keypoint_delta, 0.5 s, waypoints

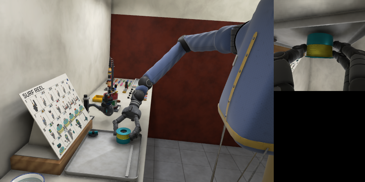R -34 533 1037, -26 58 -77, 95 0 -32, 67, tips 0 -44 176, 15 46 178, -15 44 178. Base. Camera 578, 2 27 96, 100 -7 0

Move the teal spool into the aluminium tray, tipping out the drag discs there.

R479441459551574568526575593t500521496i500482497m500483497 B500500500
